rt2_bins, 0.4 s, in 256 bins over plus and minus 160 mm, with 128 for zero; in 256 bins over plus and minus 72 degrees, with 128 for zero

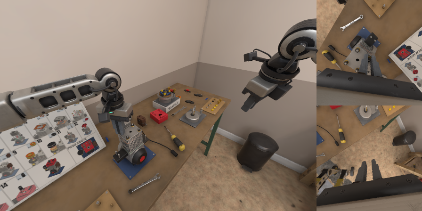R 409 -362 317, 28 -11 -95, 32 -93 20, 15. L 483 81 198, 0 0 -100, 36 93 0, 9. Base. Camera 128 -14 540, 82 -13 -55, -16 -99 0

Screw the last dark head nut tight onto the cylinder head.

0 128 128 128 128 128 128 220 128 125 128 128 128 204 199 128 128 128
